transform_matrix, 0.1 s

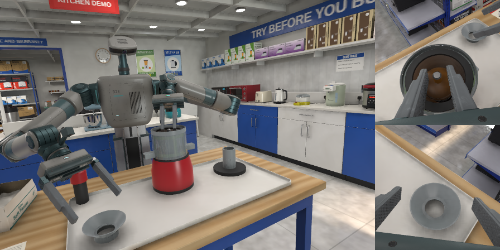R 815 -134 96, 55 53 -64, 69 -72 0, 128. L 612 120 231, 72 -22 -66, -29 -96 0, 34. Camera 1389 -41 390, -94 29 -19, 30 95 -7
right matrix: 0.464 0.691 0.554 0.815 0.445 -0.722 0.530 -0.134 0.766 0.001 -0.643 0.096; gripper: 0.128
left matrix: 0.632 -0.290 0.718 0.612 -0.192 -0.957 -0.217 0.120 0.751 0.000 -0.661 0.231; gripper: 0.034

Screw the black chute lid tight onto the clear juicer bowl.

right matrix: 0.464 0.691 0.554 0.815 0.445 -0.722 0.529 -0.134 0.766 0.001 -0.643 0.096
left matrix: 0.656 -0.273 0.704 0.601 -0.178 -0.962 -0.207 0.127 0.734 0.011 -0.679 0.258; gripper: 0.040
